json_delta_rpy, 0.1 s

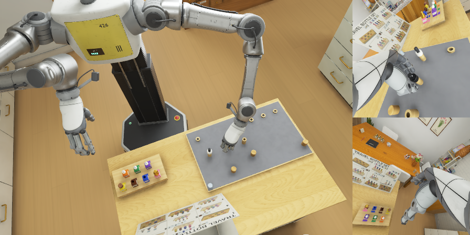R 562 11 548, 0 0 -100, 100 0 0, 104, tips 9 -10 133, 25 112 135, 7 113 135, -11 113 131. L 439 499 71, 0 0 -100, -77 64 0, 35, tips 14 -25 134, 25 -76 136, 6 -76 135, -11 -43 71. Base. Camera 951 365 1253, -51 -9 -86, 5 99 -13

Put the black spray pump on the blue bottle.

{"left": {"position": {"x": -0.4, "y": -0.5, "z": -2.3}, "grip": 0.31, "thumb": {"thumb_x": 0.3, "thumb_y": -1.3, "thumb_z": 0.9}, "index": {"index_x": -0.5, "index_y": 2.7, "index_z": 0.0}, "middle": {"middle_x": 0.0, "middle_y": 2.0, "middle_z": 1.0}}}
